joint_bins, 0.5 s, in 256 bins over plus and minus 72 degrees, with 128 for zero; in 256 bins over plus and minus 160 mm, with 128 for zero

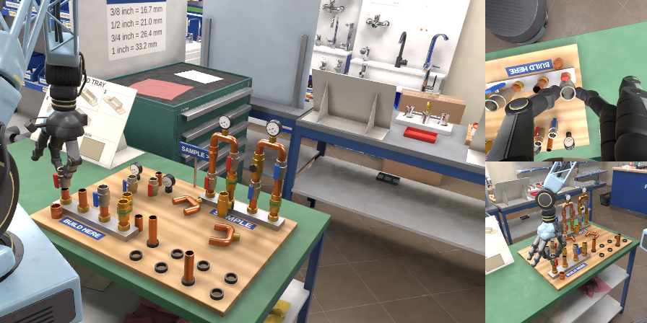R joints -42 41 16 107 -11 35 -31, 411 524 149, -8 1 -100, -8 100 2, 22, tips 0 -21 175, 30 108 170, 0 24 178, -30 111 168. Torso joints 593. Base. Camera -1 -558 718, 65 63 -42, 72 -69 9

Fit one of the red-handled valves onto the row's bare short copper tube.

131 131 130 127 130 129 125 12 128 131 126 128 127 129 128 124 125 128 127 129 128 128 128 128
